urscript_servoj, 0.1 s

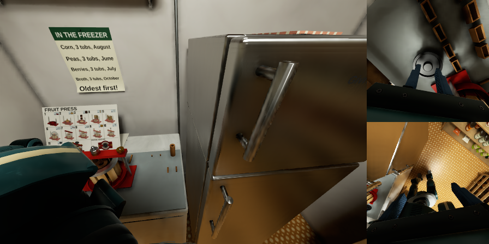R joints 150 45 -99 109 -38 108 -106, 282 -177 516, 0 1 -100, -9 -100 -1, 110. L joints 95 130 -117 85 -91 67 -139, 49 684 65, 0 0 -100, 100 -9 0, 35. Torso joints 492. Base. Head 34 34. Camera 103 50 589, 69 47 -55, 56 -83 0
servoj([2.6163, 0.7875, -1.7234, 1.8952, -0.6631, 1.8791, -1.8471]) # right
rq_move(0) # right
servoj([1.6524, 2.2678, -2.0390, 1.4812, -1.5898, 1.1643, -2.4325]) # left
rq_move(174) # left
set_torso([0.492])
set_base([0.000, 0.000, 0.0000])
set_head([0.5951, 0.5863])

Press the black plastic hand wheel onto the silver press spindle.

servoj([2.6163, 0.7865, -1.7232, 1.8944, -0.6629, 1.8792, -1.8471]) # right
servoj([1.6616, 2.2613, -2.0607, 1.4708, -1.5897, 1.1500, -2.4340]) # left
set_head([0.5932, 0.5863])
